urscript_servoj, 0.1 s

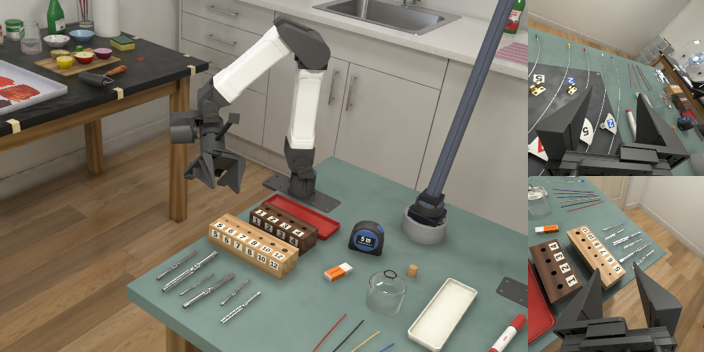R joints -46 0 134 51 30 61, 322 -333 118, 59 63 -50, 80 -49 34, 55. L joints -70 6 144 70 20 71, 276 382 121, 80 -53 -27, -43 -83 37, 75. Camera 1109 303 736, -71 -49 -50, -61 79 9
servoj([-0.8076, 0.0037, 2.3419, 0.8911, 0.5206, 1.0639]) # right
rq_move(68) # right
servoj([-1.2168, 0.1115, 2.5085, 1.2134, 0.3577, 1.2425]) # left
rq_move(0) # left

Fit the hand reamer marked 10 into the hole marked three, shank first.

servoj([-0.6682, 0.0006, 2.2808, 0.8334, 0.6045, 1.0469]) # right
rq_move(88) # right
